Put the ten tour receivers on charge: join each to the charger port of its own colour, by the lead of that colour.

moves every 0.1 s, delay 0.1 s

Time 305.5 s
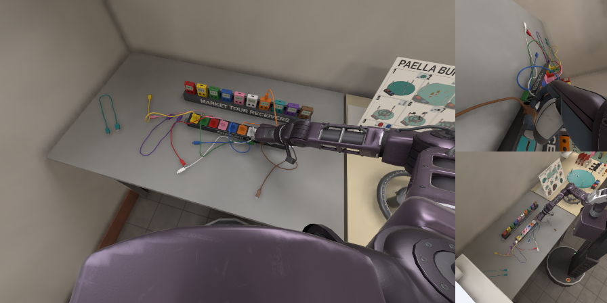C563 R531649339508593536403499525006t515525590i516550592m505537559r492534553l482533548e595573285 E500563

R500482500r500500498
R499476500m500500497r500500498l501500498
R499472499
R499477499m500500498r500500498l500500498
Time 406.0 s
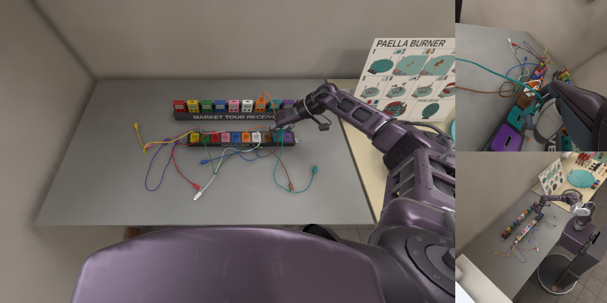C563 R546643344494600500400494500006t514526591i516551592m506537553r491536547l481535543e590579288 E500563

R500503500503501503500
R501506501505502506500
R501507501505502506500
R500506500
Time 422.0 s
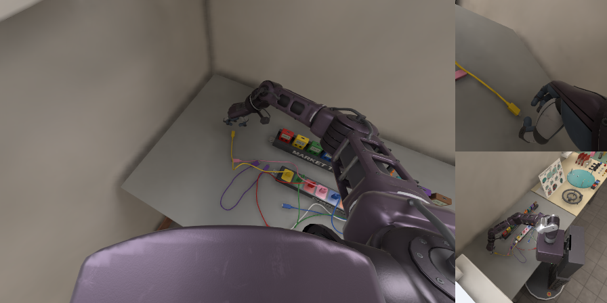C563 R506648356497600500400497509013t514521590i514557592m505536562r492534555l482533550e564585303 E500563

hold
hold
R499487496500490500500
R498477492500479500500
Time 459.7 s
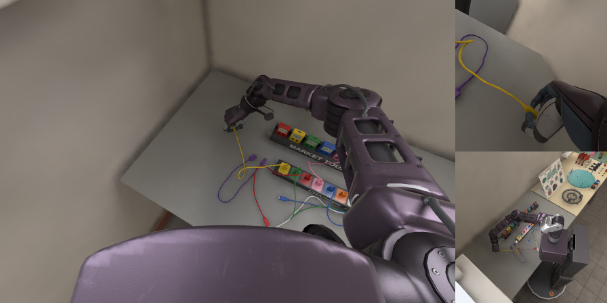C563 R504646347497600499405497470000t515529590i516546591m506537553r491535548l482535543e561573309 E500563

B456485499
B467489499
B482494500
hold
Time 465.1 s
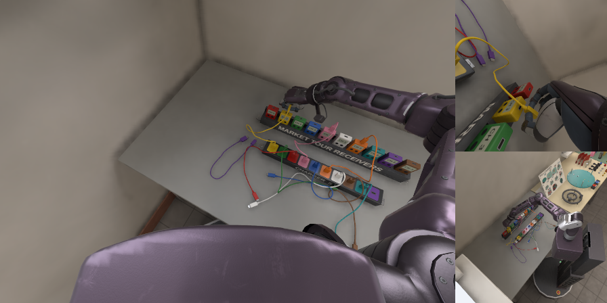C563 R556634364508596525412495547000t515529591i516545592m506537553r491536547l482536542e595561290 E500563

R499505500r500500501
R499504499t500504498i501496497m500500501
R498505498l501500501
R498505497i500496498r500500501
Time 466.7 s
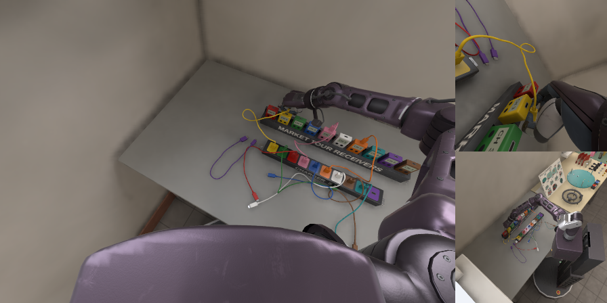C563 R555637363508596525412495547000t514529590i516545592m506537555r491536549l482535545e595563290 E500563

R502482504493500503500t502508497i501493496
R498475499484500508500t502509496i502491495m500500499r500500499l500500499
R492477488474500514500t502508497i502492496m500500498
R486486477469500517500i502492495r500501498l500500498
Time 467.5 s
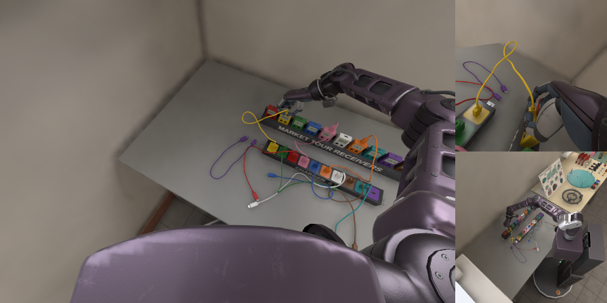C563 R549631354481595477413495550000t514530591i519545592m506538553r492536547l481535543e590564294 E500563

R501507503502500499500
R503499505507500496500
R503495506512500493500
R504494506516500491500t503509496
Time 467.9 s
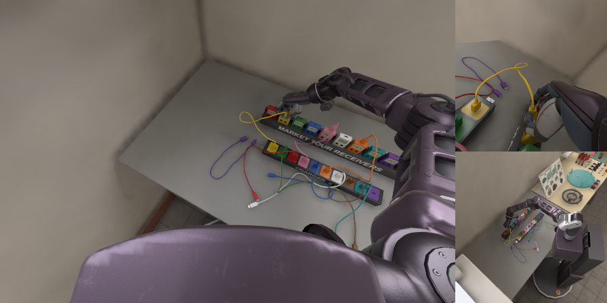C563 R551633355484597481413495549000t514529591i517545592m506538553r492536547l481535543e589566295 E500563

R503495506518500491500
R503496506517500491500
R502498504514500492500
R500498502508500495500t500510495
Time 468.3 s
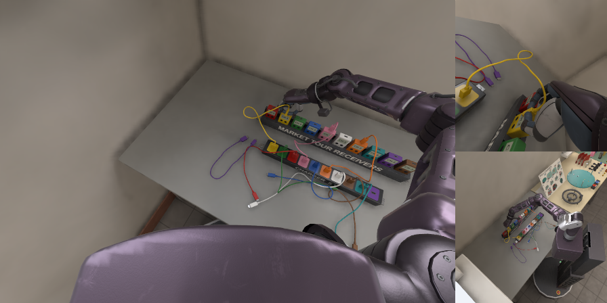C563 R552632358496600504413495548000t516529591i517545592m506538553r492536547l481535543e594563291 E500563

hold
R499498499501500500500
R498496497
R498493497498500501500
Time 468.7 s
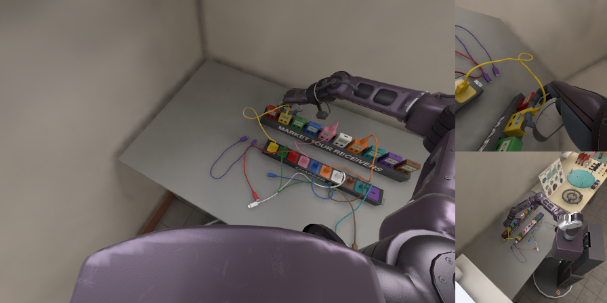C563 R552631359499600509412495548000t516529591i517545592m506538553r492536547l481535543e596561290 E500563

R498491498497500502500
R499493499
R499496499
R499499499499500500500
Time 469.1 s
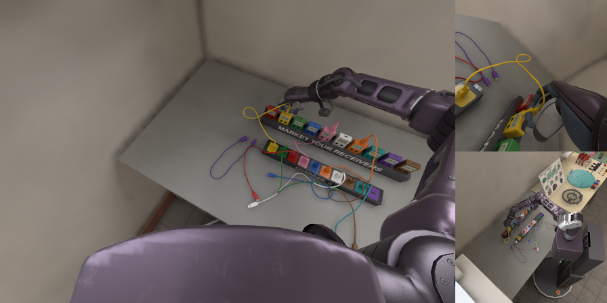C563 R552629358497600506412494548000t515529591i517545592m506538553r492536547l481535543e596560290 E500563

hold
hold
R499499500
hold
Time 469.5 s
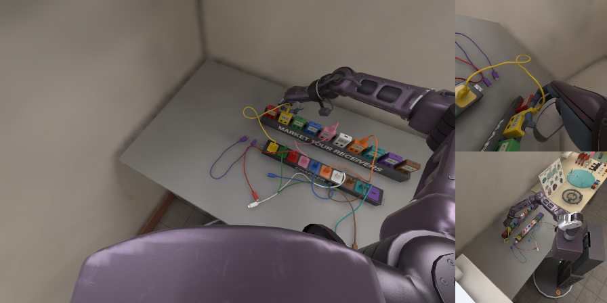C563 R552629358497600505412495548000t515529591i517545592m506538553r492536547l481535543e596560290 E500563

hold
hold
hold
hold
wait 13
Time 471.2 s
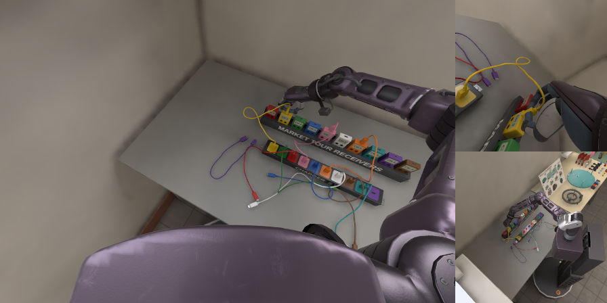C563 R552629358497600505412495548000t515529591i517545592m506538553r492536547l481535543e596560290 E500563

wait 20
R501493499506515507500t501512494i501489493
R502487499510528514500t502517490i502485489
R502487498510527514500t502518489i503484488
R500492499508519509500
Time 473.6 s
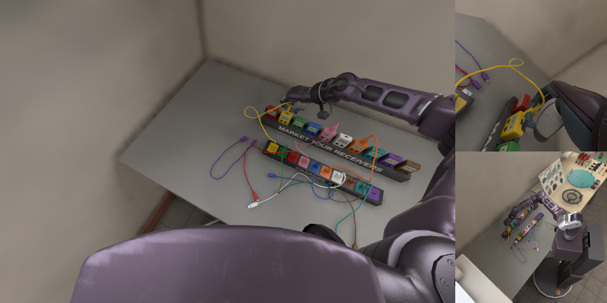C563 R553627358490599513423484562000t515529591i516545592m506538553r492536547l481535543e600559285 E500563

R497497500506514505500i504483488
R496497500505513505500
R498495499504512505500
R503496499504514504500e492480510
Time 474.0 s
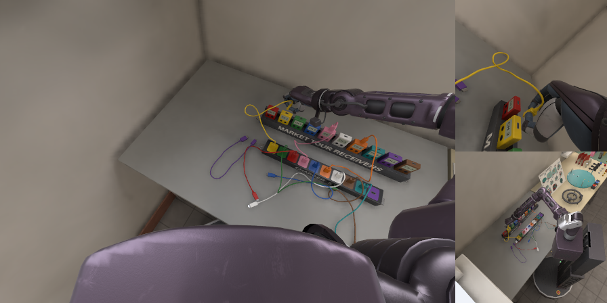C563 R552625359484595525442470576000t515529591i516545593m506538553r492536547l481535543e600549286 E500563

R503498499505519503500e498495502
R502499499505524502500e499500501
R501500499503528501500e496502505
R501500500500532501500e492503510
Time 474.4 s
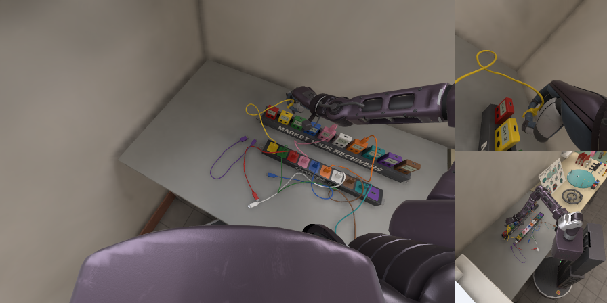C563 R553623360487593535463462585000t515529591i516545593m506538553r492536547l481535543e597543289 E500563

R501501501496536500500e490508512
R502503500491538500500e488513513
R502504500485539502500e488516512
R501504500481538505500e486512514
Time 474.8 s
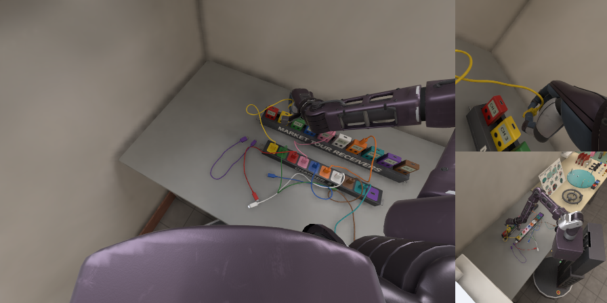C563 R554624360502594534506466594000t515529591i516545593m506538553r492536547l481535543e594547294 E500563

R501504500481533507500
R500505500485520506500
R500503501491508504500
R501502500496501502500
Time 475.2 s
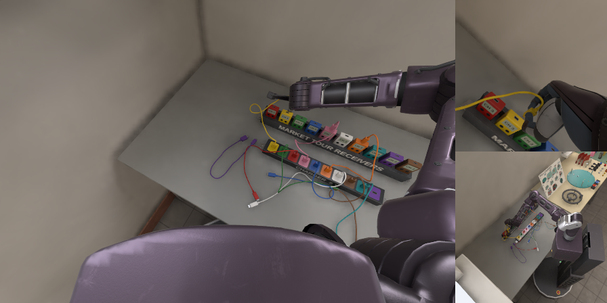C563 R555625359504600508547491588000t514529591i516545593m506538553r492536547l481535543e588548299 E500563

R500500500
hold
hold
hold
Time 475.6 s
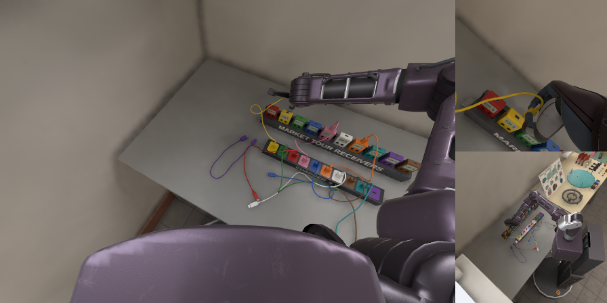C563 R555626360502600505548495588000t514529591i516545593m506538553r492536547l481535543e588548299 E500563

hold
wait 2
R498501500501502502500t503521487i505481485
R497503500503503503500t503521486i505481484
R496504500504504504500
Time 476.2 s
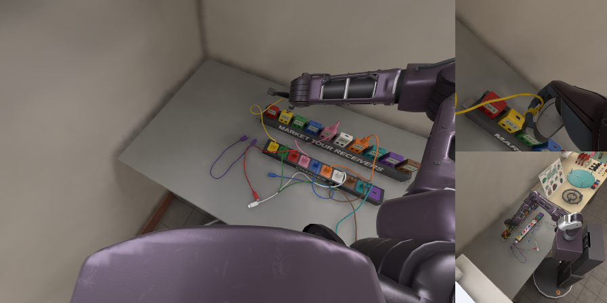C563 R555626360501600506550495587000t514529591i515545593m506538553r492536547l481535543e588548299 E500563

R496505500503504503500i505480484
R497505500502503502500
R498504500e497501502
R498503499
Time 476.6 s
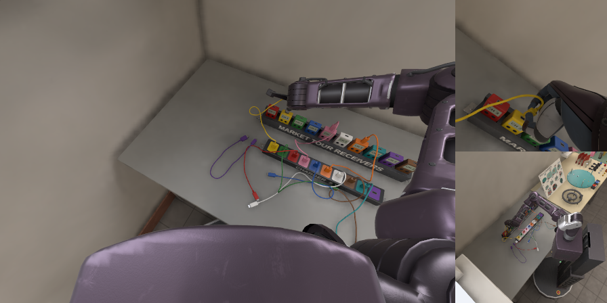C563 R554629360498600509554493584000t514529591i516545593m506538553r492536547l481535543e587551299 E500563

R499503499
R499503499
R499502499500499500500
R500501499500498500500
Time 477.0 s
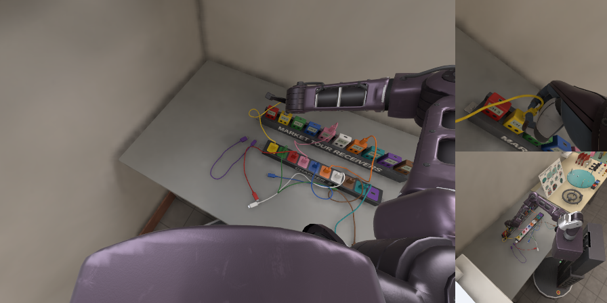C563 R554631360498600509553493584000t514529591i516545593m506538553r492536547l481535543e587553300 E500563

R501500499500497500500
R501500499500499500500
R499500500500502500500
R497500501500504500500
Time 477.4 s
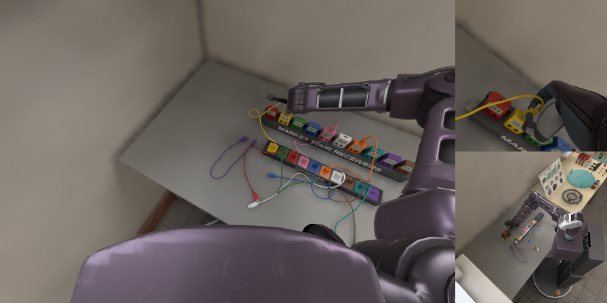C563 R554631360497600509552493585000t514529591i516545593m506538553r492536547l481535543e588553299 E500563

R496500500500504500500
R497500498
R498500497500498500500
R500500497500495500500
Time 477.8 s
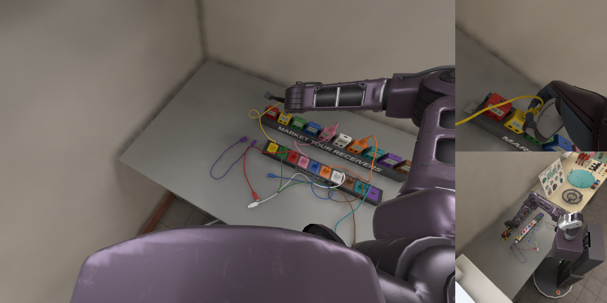C563 R554631360498600509555494583000t514530591i516545593m506538553r492536547l481535543e587553300 E500563

R502500499500495500500
R501501500500499500500
R499502501500502500500
R498502500500503500500
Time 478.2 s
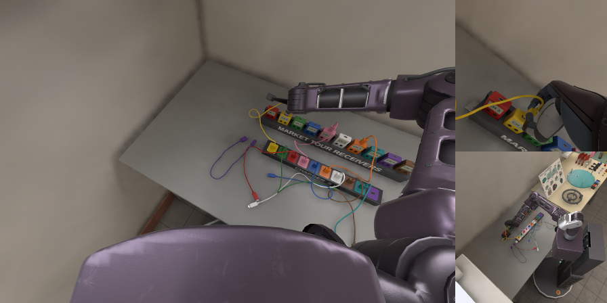C563 R554631360497600509552494585000t513530591i516545593m506538553r492536547l481535543e587553299 E500563

R499502500
R499503499
hold
hold
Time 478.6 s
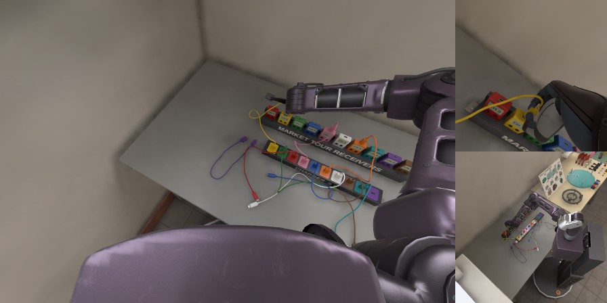C563 R554632360497600509553494584000t513530591i516545593m506538553r492536547l481535543e587554300 E500563

R499502500
hold
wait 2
R499503499t505526481i506476478
R498503499t506527479i507475476
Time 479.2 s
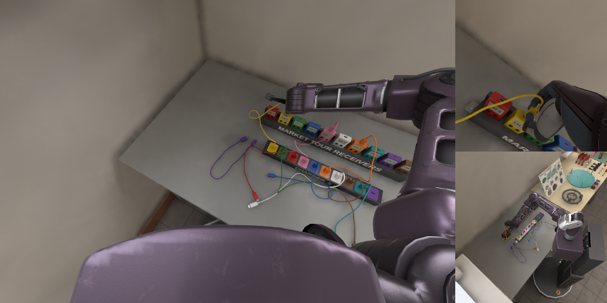C563 R554632361497600509554494584000t513530591i516545593m506538553r492536547l481535543e587554300 E500563

R499504498500502500500
R500505498500503500500i507475475
R499506498500501500500
R498507498500498500500
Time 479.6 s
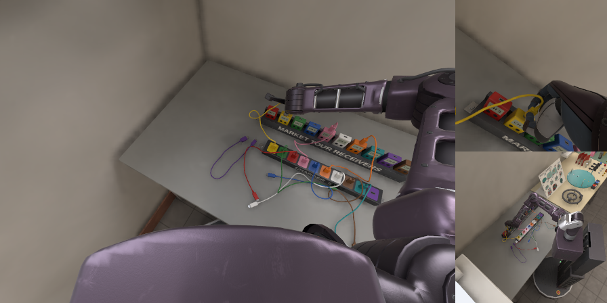C563 R554632361497599510555493583000t513530591i516546593m506538553r492536547l481535543e587554300 E500563

R499507498499496500500
R500507498499496500500
R500507499
R499507500500502500500
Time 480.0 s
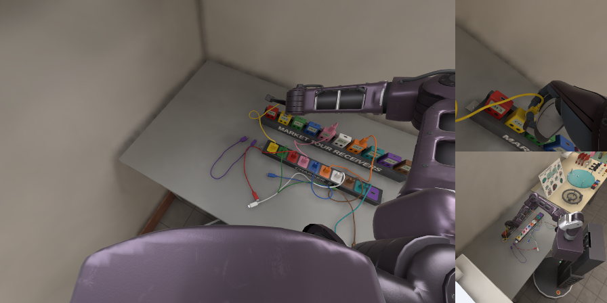C563 R554633361497599510552493585000t513531590i516547593m506538553r492536547l481535543e588554300 E500563

R500507499499504500500t506525481
R500507498499504500500e495501504
R500504498500501500500
R499503498500498499500
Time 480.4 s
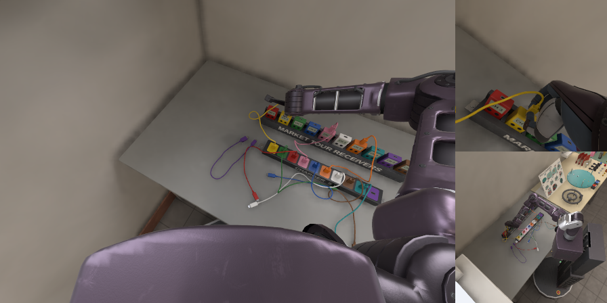C563 R554634360497600510555494583000t513531590i516547593m506538553r492536547l481535543e586554300 E500563

hold
R499502499
hold
hold
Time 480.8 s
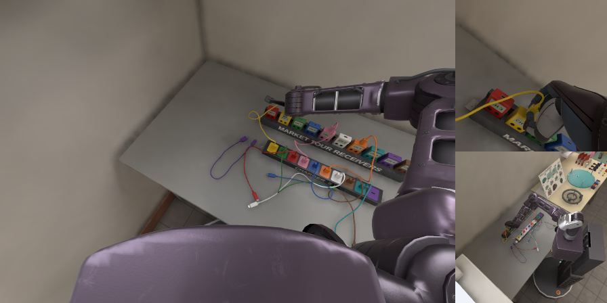C563 R554634360498600510553493584000t513531590i516547593m506538553r492536547l481535543e586554300 E500563

R499502499502503499500t506526479i507472473
R499501498504505498500t506527478
R498501498505506497500i507472472
R498501498505505497500
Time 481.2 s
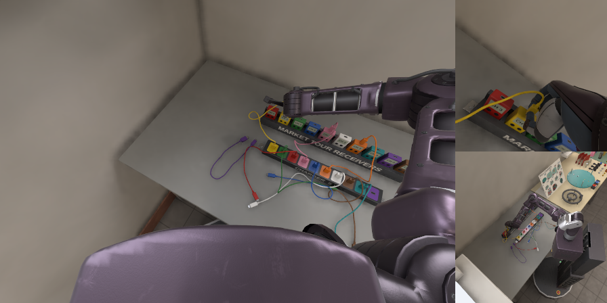C563 R554634360500599513557489582000t513532590i516548593m506538553r492536547l481535543e585556301 E500563

R498502499504501498500
R498502499502498499500
R500502499500502500500
R500502499500507500500t507526479i508471471
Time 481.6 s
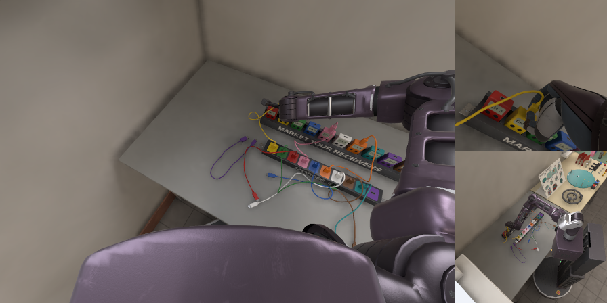C563 R554634360502598517558484580000t513532590i516548593m506538553r492536547l481535543e585556301 E500563

R500503499500503500500
R499503499500497500500
R500503499500498500500
R500504499500503500500
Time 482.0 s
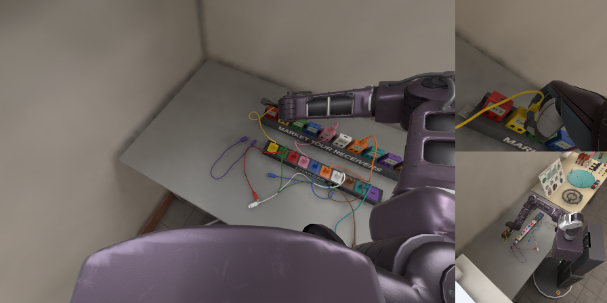C563 R554634360503598517560484579000t513533590i515548593m506538553r492536547l481535543e585557301 E500563

R500504500499503500500
R500505500499500500500
R500505500499498500500
R500506499
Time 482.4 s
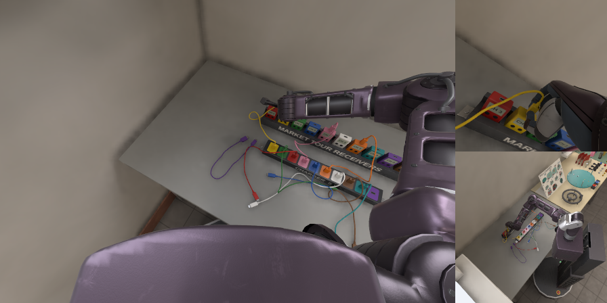C563 R554634360503598517561485578000t513533590i515549593m506538553r492536547l481535543e585557302 E500563

hold
hold
R500505499501499502500t506525480
R501504499502498504500
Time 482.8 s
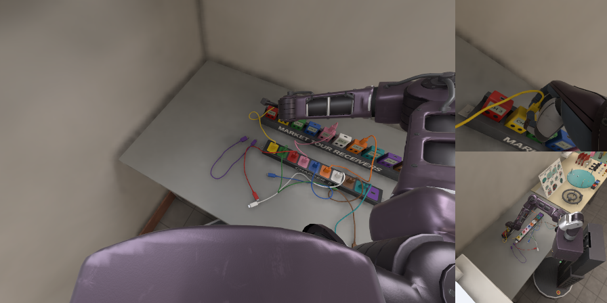C563 R554634360502598518560485579000t513533590i515549592m506538553r492536547l481535543e585557301 E500563

R501504499503498505500
R502504498502498505500
R501504498501498504500
R501505498
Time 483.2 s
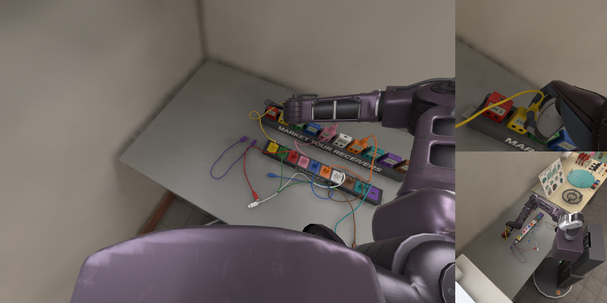C563 R554634360495598521558486580000t513533590i515549592m506538553r492536547l481535543e589558298 E500563

R501506499
Re498499502
hold
R501507499
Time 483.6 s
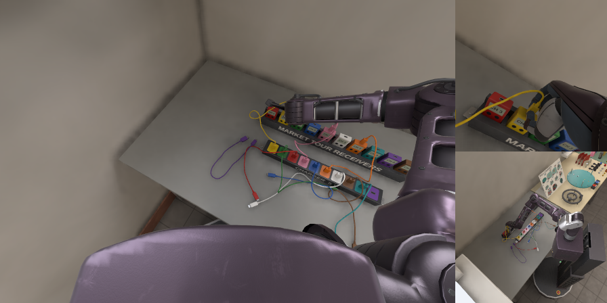C563 R554634360495598521558486580000t513533590i515549592m506538553r492536547l481535543e589557299 E500563

hold
R501508499
hold
R501509499
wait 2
R501508499t506525481
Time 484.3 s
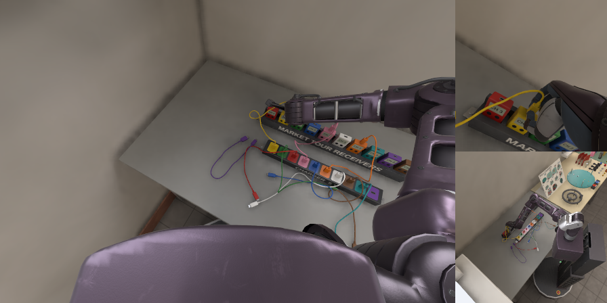C563 R554634361494598521558486580000t513533589i515549592m506538552r492536547l481535543e588557299 E500563

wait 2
Ri508469470
R502509499
R501510499
R500510499t506526480
R501508499t507527477i508470472
R502508499
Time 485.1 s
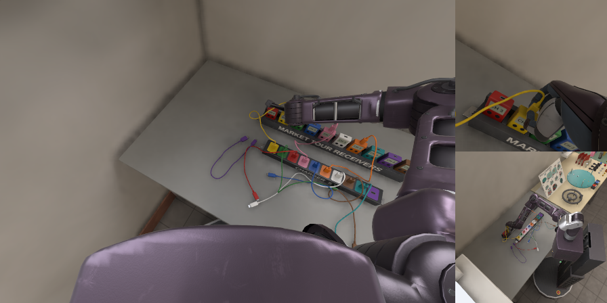C563 R554635360494598521558486580000t514533589i516549592m506539552r492536547l481535543e588558299 E500563

R501509499
hold
hold
hold
hold
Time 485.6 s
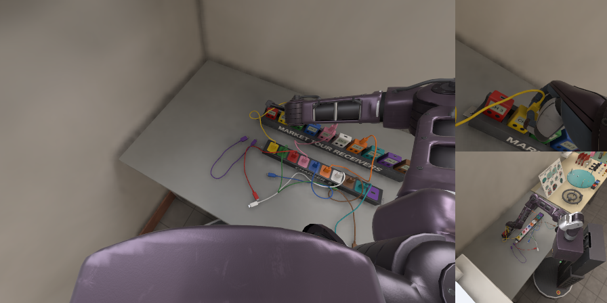C563 R554635361494597522558486580000t514533589i516549592m506539552r492536547l481535543e588558299 E500563

R501507499t506524482i507471477
R500504499t505521485i506473480r500500499
R500502499t504520487i505474482
R500500499t504518488i505476483
R500499499t504518488i505477484
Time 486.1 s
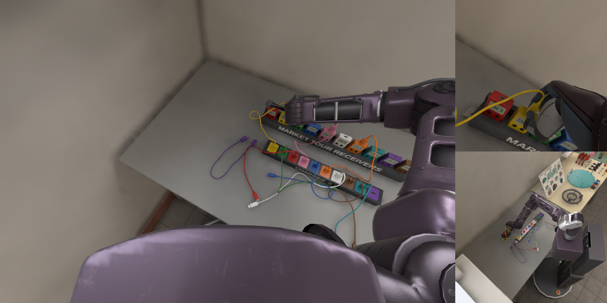C563 R554634360494598521558486580000t514532590i516548593m506538553r492536547l481535543e588557298 E500563

R499498499t504518488i505478484
R499498499t504518488i505479485
Rt504518488i505480485
Rt504518488
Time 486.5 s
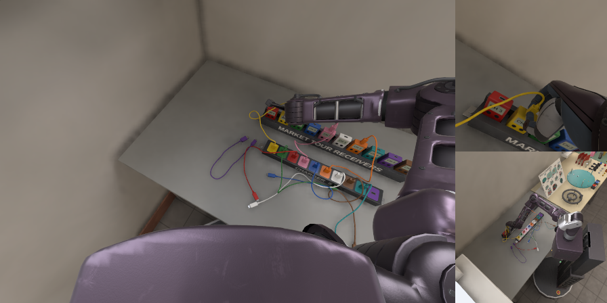C563 R554634360494598520558487580000t513531591i515547594m506538553r492536547l481535543e588557298 E500563

Ri505481485
Rt504517488
Rt502509495i502489494
R499500499t500501500i500499500
Rt499498500i499502500
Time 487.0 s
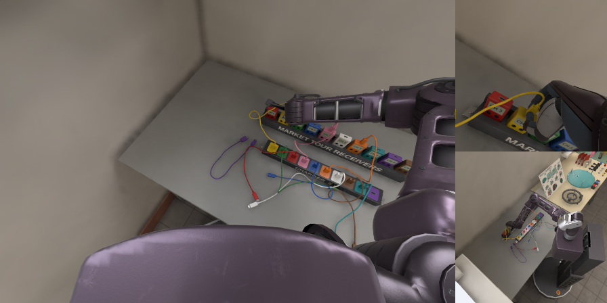C563 R554634360494598520558486580000t514531591i516547594m506538553r492536547l481535543e588557298 E500563

Rt500495500i498505500
Rt500489499i498512498m500499502r500500501l500500501
Rt500488501i498512498m500499506r500498505l501499504
Rt500494500i499507498m500498506r500499504l500499503
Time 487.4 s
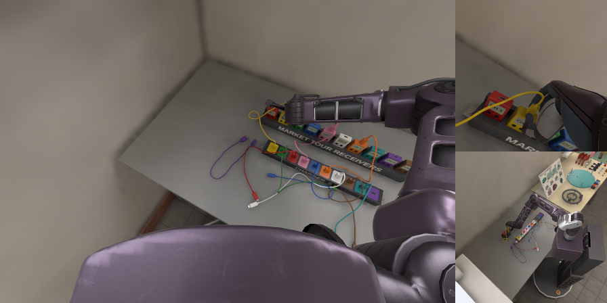C563 R554634360495598520558486580006t513526591i515552593m506538553r492536547l481535543e588557298 E500563

Rt501499500m500499506r500498504l501498503
Ri500499500m500500504r500500504l500499503
R499498500m500500503l501500503
R499497500i500499500
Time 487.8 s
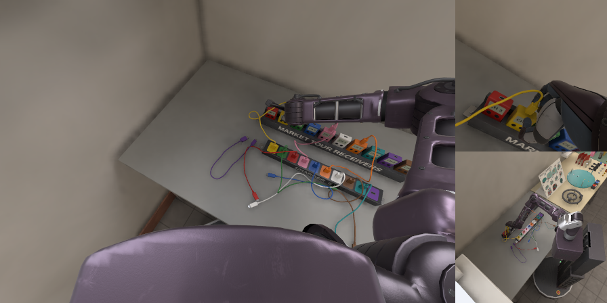C563 R554634360495598520558486580015t514520591i514559592m506536561r492534553l482533548e588557298 E500563

R499496499r500500502
R499495499l500500501
R500494499
R500489500
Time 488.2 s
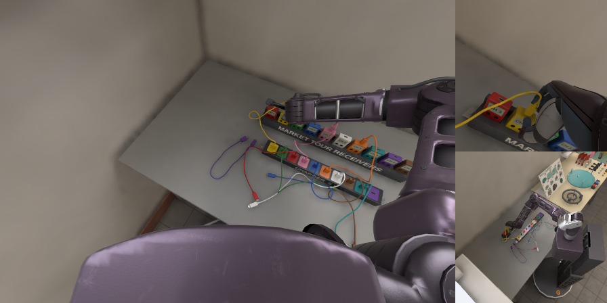C563 R554633360494598521558486580014t514520591i514558592m506536562r492534555l482533549e588556298 E500563

R500479501
R499467499498500498500e506479497
R498459495494501497500e503472500
R493458487490501495500
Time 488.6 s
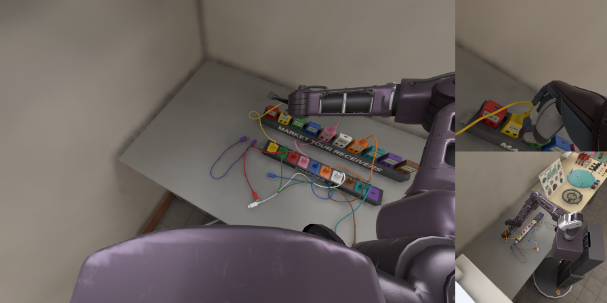C563 R554625360495598520558487580014t514520591i514558592m506536562r492534556l482533550e590552297 E500563

R486462478488500494500e494467504
R486474477489500494500e490469506
R491486485
hold
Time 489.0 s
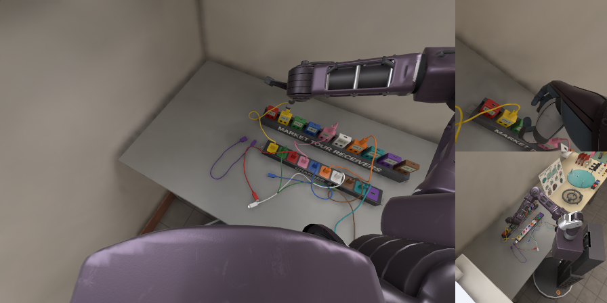C563 R551612353502600506558494581014t514520591i514558592m506536562r492534556l482533550e588540298 E500563

hold
hold
hold
hold
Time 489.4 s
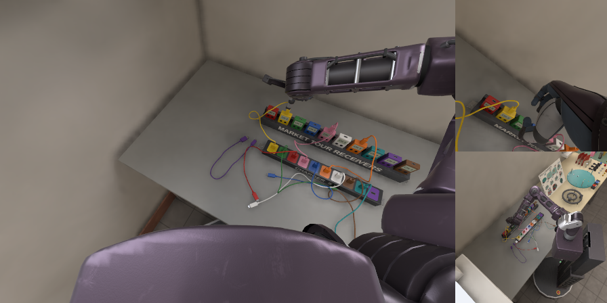C563 R550610352503600504558495581014t514520591i514558592m506536562r492534556l482533550e588538299 E500563

hold
R499500500
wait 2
R498500499
hold
R496501498500499500500t500499500i500501500
